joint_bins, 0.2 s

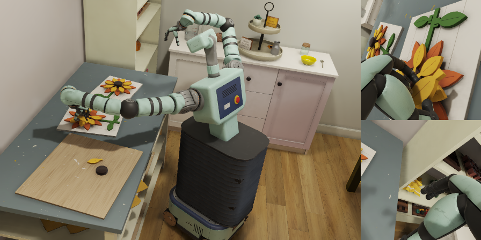R joints 146 68 -82 107 -118 108 -144, 516 -111 299, 0 0 -100, 100 0 0, 81, tips 13 -10 103, 18 89 104, 3 90 105. L joints 58 96 -38 53 -89 115 33, 499 590 61, 15 12 -98, -11 99 10, 17, tips 14 -20 91, 14 -61 91, 5 -37 57. Torso joints 101. Base. Camera -817 1557 1173, 49 -67 -56, -77 -63 10

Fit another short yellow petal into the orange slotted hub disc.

128 128 128 128 128 128 128 255 128 128 128 128 128 128 128 128 128 150 121 113 125 102 153 96 42 128 128 128 128 128 128 128 128 128 128 128 128 128
